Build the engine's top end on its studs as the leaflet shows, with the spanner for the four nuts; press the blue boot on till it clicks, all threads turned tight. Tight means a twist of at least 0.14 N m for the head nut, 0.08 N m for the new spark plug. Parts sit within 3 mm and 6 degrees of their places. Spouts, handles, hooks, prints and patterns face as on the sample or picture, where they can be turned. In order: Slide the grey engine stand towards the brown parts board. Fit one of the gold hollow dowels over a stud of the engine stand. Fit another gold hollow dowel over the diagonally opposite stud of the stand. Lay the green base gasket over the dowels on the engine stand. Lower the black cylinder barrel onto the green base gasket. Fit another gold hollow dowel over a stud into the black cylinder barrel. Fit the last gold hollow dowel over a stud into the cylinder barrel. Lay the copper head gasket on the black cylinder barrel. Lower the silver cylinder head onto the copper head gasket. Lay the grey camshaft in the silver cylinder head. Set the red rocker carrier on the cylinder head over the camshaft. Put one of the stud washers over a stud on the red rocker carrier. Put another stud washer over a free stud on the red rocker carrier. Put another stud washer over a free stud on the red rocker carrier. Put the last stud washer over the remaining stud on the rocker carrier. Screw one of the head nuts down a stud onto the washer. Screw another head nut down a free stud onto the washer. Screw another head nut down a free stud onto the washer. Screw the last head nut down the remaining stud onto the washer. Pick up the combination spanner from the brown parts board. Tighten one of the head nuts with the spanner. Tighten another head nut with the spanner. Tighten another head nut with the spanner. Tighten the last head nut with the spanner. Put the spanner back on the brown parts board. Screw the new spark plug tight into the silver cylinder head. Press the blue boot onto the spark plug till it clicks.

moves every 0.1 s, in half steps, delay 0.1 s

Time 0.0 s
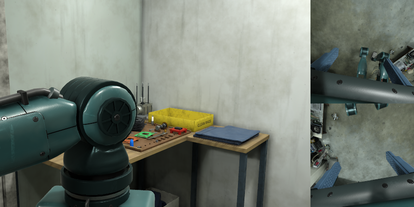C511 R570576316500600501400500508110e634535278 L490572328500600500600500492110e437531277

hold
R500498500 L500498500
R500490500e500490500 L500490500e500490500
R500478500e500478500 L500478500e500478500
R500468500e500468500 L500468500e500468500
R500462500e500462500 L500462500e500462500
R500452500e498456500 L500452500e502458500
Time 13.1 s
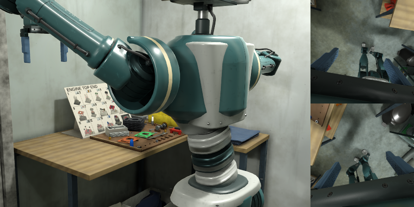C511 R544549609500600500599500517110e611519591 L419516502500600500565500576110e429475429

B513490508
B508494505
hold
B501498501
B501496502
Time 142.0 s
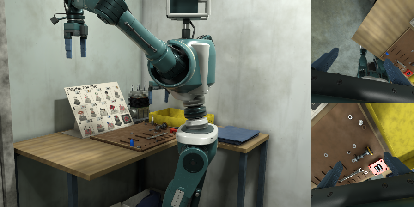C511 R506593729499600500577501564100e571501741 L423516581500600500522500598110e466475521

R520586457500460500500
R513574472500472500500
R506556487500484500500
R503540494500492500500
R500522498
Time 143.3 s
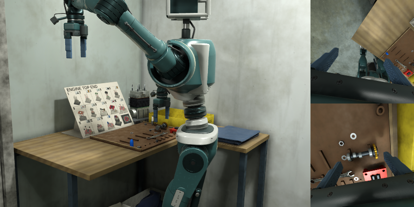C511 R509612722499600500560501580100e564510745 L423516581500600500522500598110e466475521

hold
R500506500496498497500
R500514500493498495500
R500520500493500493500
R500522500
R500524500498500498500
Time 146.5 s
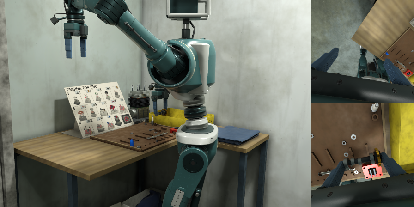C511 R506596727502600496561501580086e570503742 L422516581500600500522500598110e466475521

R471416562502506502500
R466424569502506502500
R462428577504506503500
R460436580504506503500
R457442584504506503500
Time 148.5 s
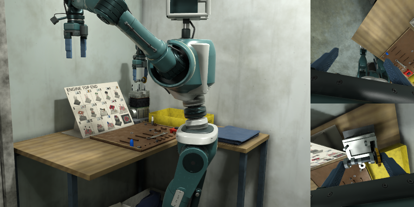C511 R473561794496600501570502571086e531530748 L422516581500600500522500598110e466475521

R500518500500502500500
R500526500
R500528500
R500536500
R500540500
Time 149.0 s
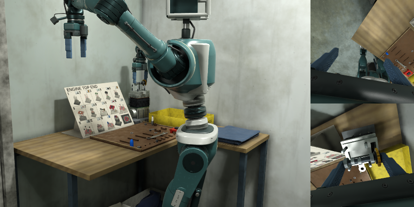C511 R473566794497600501571502570086e532531748 L422516581500600500522500598110e466475521

R502534500
R500524498
R500518498
R500516500
R500514500
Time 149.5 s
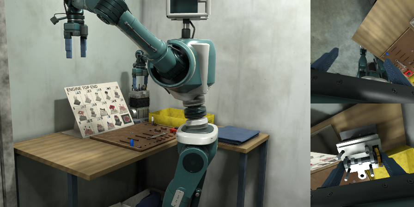C511 R473575794496600501571502570086e534534748 L422516581500600500522500598110e466475521

R500514500
hold
hold
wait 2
R500500500498500500510
R500500500500500500509
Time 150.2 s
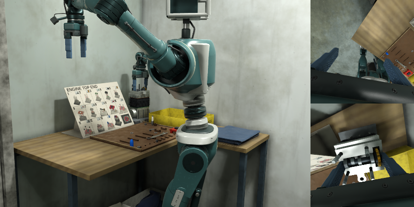C511 R473578794496600501571502570086e534534748 L422516581500600500522500598110e466475521

hold
R500498500
hold
R500496500
R500490500
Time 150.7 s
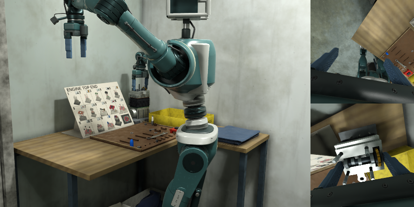C511 R473577794496600501571502570095e534534748 L423516581500600500522500598110e466475521

R500480500
R500460500
R503440496
R518436477500496500500
R536442455502490502500
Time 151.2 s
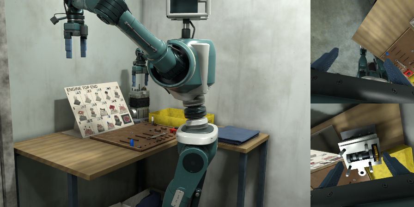C511 R473569794496600501571502570095e533532748 L422516581500600500522500598110e466475521

R554468432503478505500
R566494414505466507500e644394488
R570512402505456507500
R572522399503450509500
R570530400502446511500
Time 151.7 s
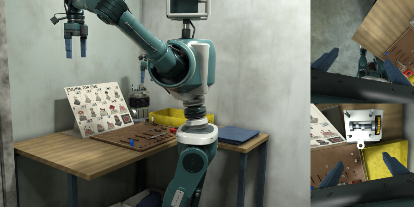C511 R489563773490599505548500588095e568505743 L423516581500600500522500598110e466475521

R567536404502442513500
R565540406500440514500
R565542408499438516500
R562544409497438516500
R560548411498438514500
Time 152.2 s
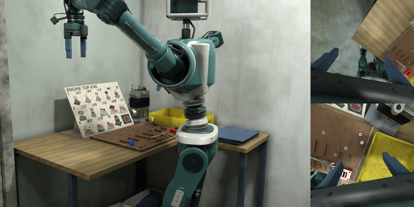C511 R507573748477597499495500600095e589494726 L423516581500600500522500598110e466475521

R560554413496438513500e555512451
R560560413494440513500e546518457
R559568415494442511500e534520469
R556574420494444511500
R551582428492448509500
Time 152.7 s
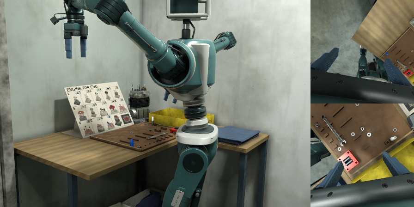C511 R522587727471594482447500585095e600497717 L423516581500600500522500598110e466475521

R545590439493454507500
R534584455493466505500
R523574472496476501500e479536537
R513558486498486500500
R505540495498492500500
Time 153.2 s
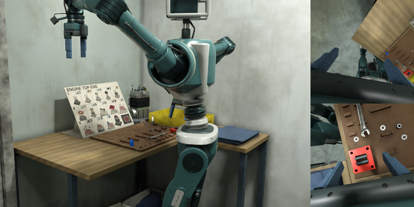C511 R532611712475591466419500559095e596506724 L423516581500600500522500598110e466475521

R502522498
hold
hold
hold
R500508500502500500492
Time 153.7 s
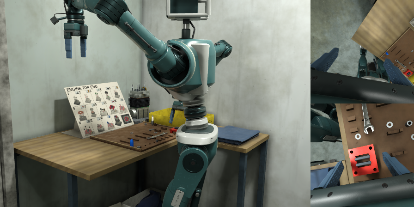C511 R533615712476591465418500557095e595508726 L423516581500600500522500598110e466475521

R500516498
R500522498
R500522500
R500522502
R500522500
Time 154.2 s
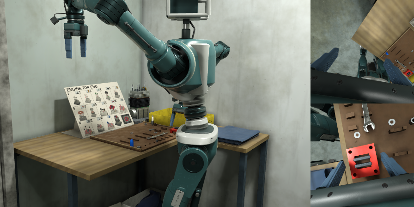C511 R533620712476591466418499557087e592510730 L423516581500600500522500598110e466475521

R500520500
R502516500
hold
R500502500
hold
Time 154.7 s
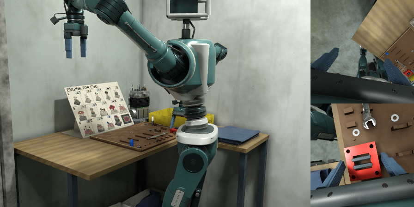C511 R533624712476591466418499557087e590512732 L423516581500600500522500598110e466475521

hold
R500500500500500500460
R500500500500500500460
R500500500500500500460
R500500500500500500460
R500500500500500500490
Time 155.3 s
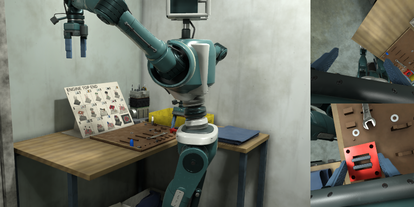C511 R533624712476591466418499557072e589512732 L423516581500600500522500598110e466475521

R500500500500500502490
R500500500500500502490
hold
hold
R500502500500500500500
R500500500
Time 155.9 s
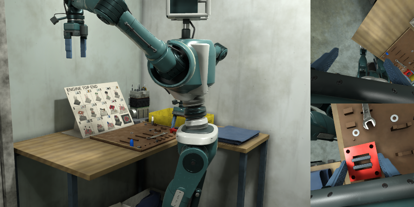C511 R533624712476591466418499557071e590512732 L422516581500600500522500598110e466475521

R500488500
R500474500
R500456502
R495442503
R488424512500502500500
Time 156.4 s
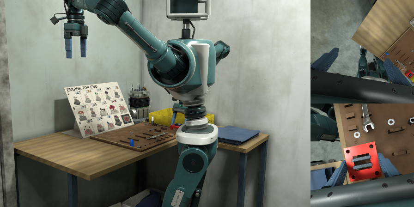C511 R533617712475591466418499557071e592509729 L423516581500600500522500598110e466475521

R482410523
R472404536500504500500e525476462
R462406546e519490475
R454412557500504502500
R450420565500506502500
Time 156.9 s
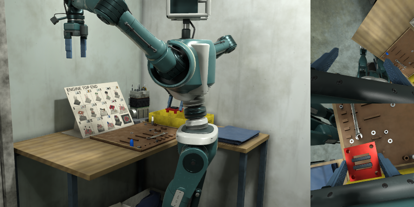C511 R524590723474591467420499560071e599501719 L423516581500600500522500598110e466475521

R445428572500506500500
R440434575500506500500
R438442579500506500500
R436446580500506500500
R435452582500506500500e448530552
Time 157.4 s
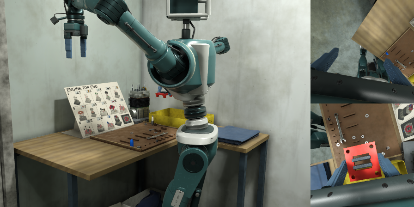C511 R508573743473591468423500564071e590504730 L423516581500600500522500598110e466475521

R435456584500506502500e443532551
R434460586500506502500
R433464586502506500500
R430470587502506500500
R430474589502506500500
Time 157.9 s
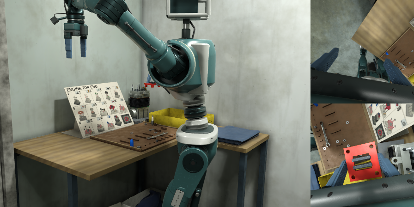C511 R490562766471590469427500568071e571513743 L422516581500600500522500598110e466475521

R432478592502506500500
R432484590
R437494583502504500500
R445504570
R463510548502502498500
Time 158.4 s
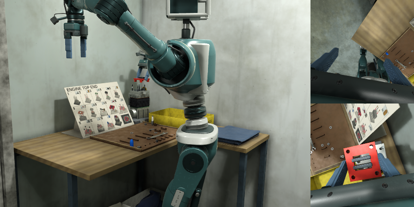C511 R473559787469590469429500571071e540524749 L422516582500600500522500598110e466475521

R479514527
R494510513
R499502506
R500498502
hold
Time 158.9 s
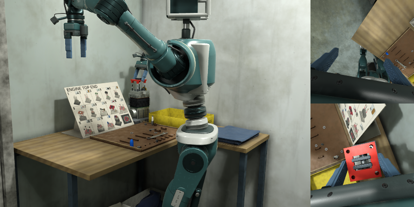C511 R470562791470591470430500571071e532525749 L422516581500600500522500598110e466475521

R500500500
R502506500
R502514500
R500514500
R500514500
R500512500
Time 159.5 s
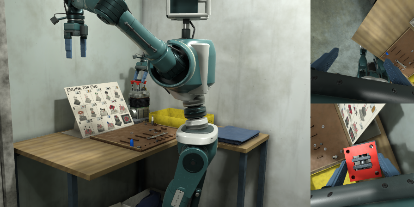C511 R470564791470591471430500571071e533526749 L422516581500600500522500598110e466475521

R500510500
R500506500
hold
hold
R500508500
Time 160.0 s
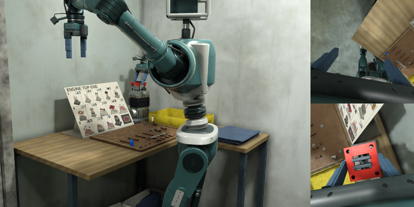C511 R470566791470591471430500571071e533526749 L422516581500600500522500598110e466475521

R500518500
R500526500
R500526500
R500522500
R500518500
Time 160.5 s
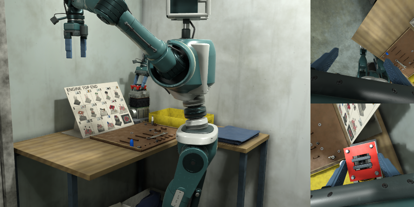C511 R470573791470591471430500571071e534528749 L423516581500600500522500598110e466475521

R500514500
R500512500
R500508500
hold
hold
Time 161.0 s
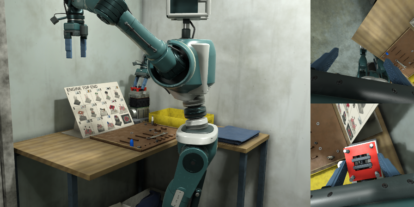C511 R470575791470591471430500571071e534529749 L423516581500600500522500598110e466475521

R500504500500500500510
R500504500500500500509
R500500500
R500496500
R500496500
R500496500
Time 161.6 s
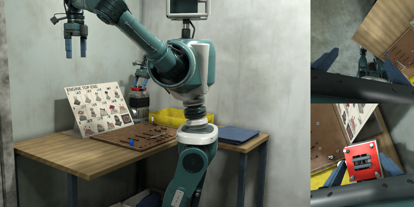C511 R470575791470591471430500571080e534529749 L423516581500600500522500598110e466475521

R500490500
R500482500
R500466500
R500452500
R500454500
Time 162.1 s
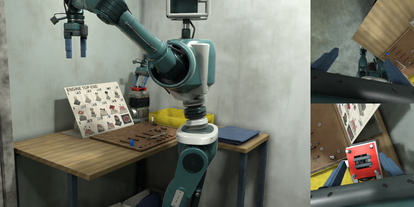C511 R470569791470591471430500571080e534527749 L423516581500600500522500598110e466475521

R500468500
R500484500
hold
hold
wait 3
R498502498
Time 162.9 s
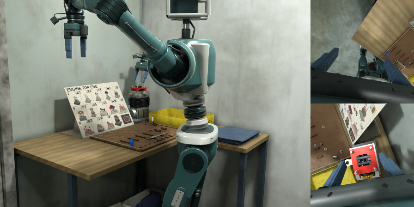C511 R470563791470591471430500571080e533525749 L423516581500600500522500598110e466475521

hold
R500500500
hold
hold
R499488492500500500460
R499478480500500500460
